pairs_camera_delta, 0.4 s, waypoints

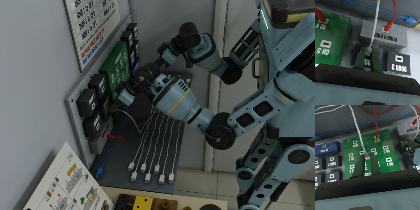R -20 -147 1170, -66 52 54, -18 59 -79, 15. L -168 9 1079, -65 54 54, -18 59 -79, 15. Base. Camera 1630, -5 -81 -59

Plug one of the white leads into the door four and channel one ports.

R: position x=-2 y=+1 z=+1 rotation rx=+0.0 ry=+0.1 rz=-0.1 grip=-15 | L: position x=-8 y=+1 z=+2 rotation rx=+0.1 ry=-0.5 rz=+0.8 grip=-15 | base forward=+0 left=+0 turn_left=+0.0
